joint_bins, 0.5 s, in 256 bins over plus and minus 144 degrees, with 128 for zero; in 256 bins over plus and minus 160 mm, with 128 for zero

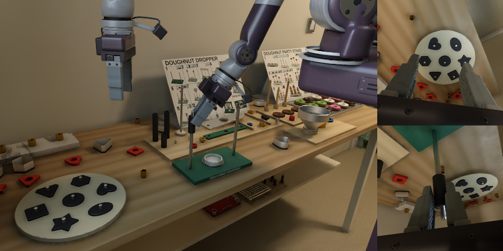R joints -56 48 30 78 2 -10 -2, 369 261 179, 31 45 -84, -82 57 0, 20. L joints 40 37 13 88 0 42 0, 406 480 297, 0 1 -100, -64 77 0, 61. Torso joints 874. Base. Camera -142 841 480, 63 -68 -38, -72 -69 3

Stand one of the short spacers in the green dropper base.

128 138 128 121 128 125 128 38 128 128 128 128 128 128 128 165 128 128 128 128
